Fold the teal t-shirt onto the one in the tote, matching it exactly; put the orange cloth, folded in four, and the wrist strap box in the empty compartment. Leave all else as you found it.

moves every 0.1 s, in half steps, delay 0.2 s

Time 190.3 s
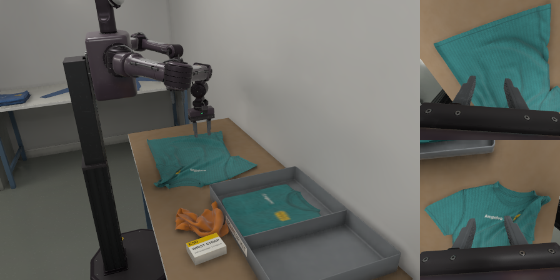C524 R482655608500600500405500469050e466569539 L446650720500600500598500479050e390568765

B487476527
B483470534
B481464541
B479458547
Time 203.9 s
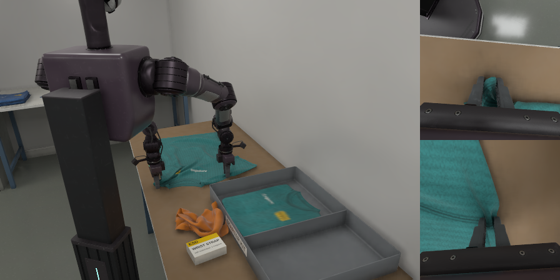C524 R509715617500600501531501405014e505596560 L425715600500600500470500595021e364602606

L499502498
hold
L499504498
hold
hold
R499504496
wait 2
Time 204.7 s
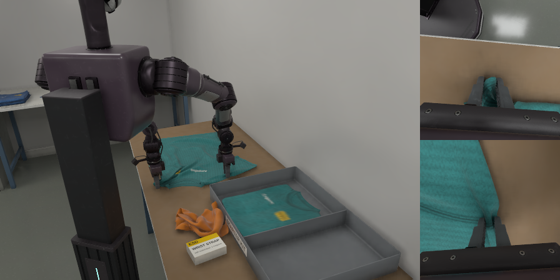C524 R509715617500600501531501405015e505596560 L425715600500600500470500595021e364602606

R499502496
hold
hold
hold
L499502498
hold
L499504498
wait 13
L499502498
hold
L499504498
R499500496
R499502496500500500492 L499504498500500500490
R499502496500500500492
R499502496499500498492
R499502496
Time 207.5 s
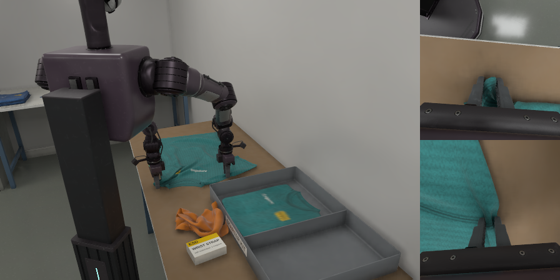C524 R509715617500600501531501405015e505596560 L425715600500600500470500595021e364602606

R499502493498500501503
hold
hold
L499502498502500499497
